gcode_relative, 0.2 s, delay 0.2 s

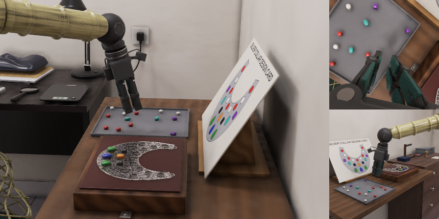R 751 -113 937, 22 11 -97, 47 -88 1, 21. Base. Camera 1123 -1292 1380, -21 91 -35, 97 23 1

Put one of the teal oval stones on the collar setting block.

G91 G1 X-9.0 Y30.1 Z-15.4 A0.0 B0.0 C3.3 S21.0
